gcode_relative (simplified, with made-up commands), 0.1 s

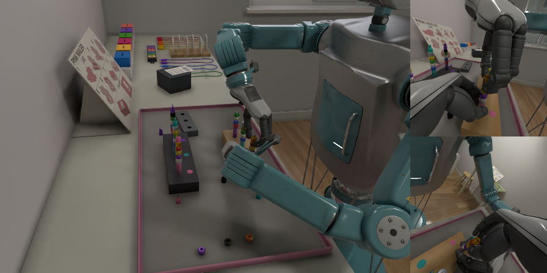R 436 81 135, -1 0 -100, -36 93 0, 23, tips 15 28 124, 23 65 125, 7 66 125. L 440 83 64, -64 -37 -67, -50 87 -1, 10, tips 15 -34 124, 24 -58 125, 7 -60 126. Base. Camera 686 693 547, -17 -83 -54, -98 18 3

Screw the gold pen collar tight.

T1 G91 G1 X0.0 Y0.0 Z0.0 A-0.2 B0.0 C0.5 S23.0
T2 G91 G1 X0.0 Y0.0 Z0.0 A0.0 B0.0 C0.0 S0.0
